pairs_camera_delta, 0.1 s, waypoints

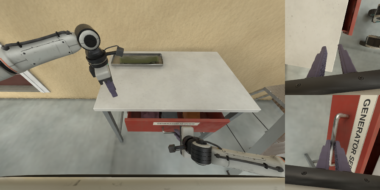R 199 219 637, -1 8 100, 0 -100 8, 12. L -141 -17 536, 10 61 78, 34 72 -61, 31. Base. Head 0 52. Camera 1328, 0 -62 -79

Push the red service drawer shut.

R: position x=+0 y=-15 z=+13 rotation rx=-1.5 ry=-0.4 rz=+0.6 grip=-10 | L: position x=+0 y=+0 z=+1 rotation rx=-0.1 ry=+0.0 rz=+0.0 | base forward=+0 left=+0 turn_left=+0.0 | head pan=+0.0 tilt=+0.1
